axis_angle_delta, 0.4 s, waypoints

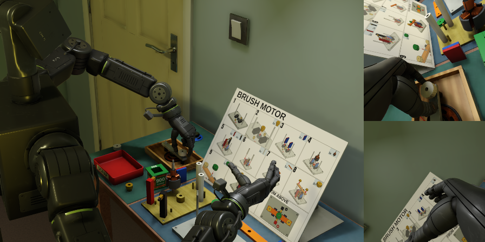R 505 -220 250, 43 89 16, 90 -43 1, 81, tips 13 -10 103, 18 89 104, 3 90 105, -11 90 102, -24 88 86. L 538 211 54, -2 3 -100, -51 86 3, 22, tips 12 -15 104, 12 -63 106, 6 -36 62, -8 -33 55, -18 -33 50. Base. Camera -99 -1059 884, 40 80 -45, 90 -45 0

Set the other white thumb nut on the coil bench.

right position: 0.1 0.0 0.0; rotation: -0.86 0.50 0.06 0.1
left position: 0.0 -0.3 0.2; rotation: -0.05 0.00 -1.00 44.6; gripper: 2.2; thumb: 0.0 0.0 0.0; index: 0.0 0.0 0.0; middle: 0.0 0.0 0.0; ring: 0.0 -0.1 0.0; little: 0.1 0.0 -0.1
base: 0.0 0.0 0.0
